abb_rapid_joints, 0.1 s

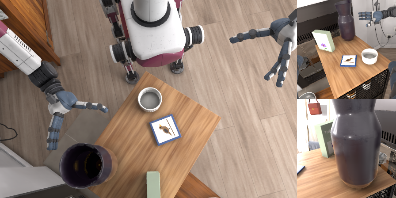R joints 58 68 76 91 -94 45 79, 591 -368 139, 92 38 -8, 38 -93 -2, 126, tips 0 -102 125, 23 102 129, 0 102 129, -23 102 129. L joints 129 21 -9 109 -98 73 89, 526 174 288, 31 -92 -26, -94 -25 -23, 126, tips 0 76 145, 23 -102 129, 0 -74 147, -23 -102 129. Torso joints 203. Camera 742 -173 925, -25 5 -97, 24 97 -1
T_ROB_R: MoveAbsJ [57.6,68.2,75.8,91.3,-93.6,44.8,79.0], vmax, fine, tool0;
T_ROB_R: g_MoveTo 126.1;
T_ROB_R: Set_thumb [0.0,-102.2,125.1];
T_ROB_R: Set_index [23.0,102.2,128.8];
T_ROB_R: Set_middle [0.0,102.2,128.8];
T_ROB_R: Set_ring [-23.0,102.2,128.8];
T_ROB_L: MoveAbsJ [128.8,20.9,-9.1,108.8,-97.8,73.0,88.8], vmax, fine, tool0;
T_ROB_L: g_MoveTo 126.1;
T_ROB_L: Set_thumb [0.0,75.5,145.0];
T_ROB_L: Set_index [23.0,-102.4,129.3];
T_ROB_L: Set_middle [0.0,-74.1,146.5];
T_ROB_L: Set_ring [-23.0,-102.4,129.2];
Set_torso [203.4];

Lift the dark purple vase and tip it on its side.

T_ROB_R: MoveAbsJ [55.1,64.4,74.4,86.7,-89.2,53.3,75.9], vmax, fine, tool0;
T_ROB_L: MoveAbsJ [128.7,20.9,-9.1,108.8,-97.8,73.0,88.8], vmax, fine, tool0;
T_ROB_L: Set_thumb [0.0,75.8,144.9];
T_ROB_L: Set_index [23.0,-103.1,128.7];
T_ROB_L: Set_ring [-23.0,-103.1,128.7];
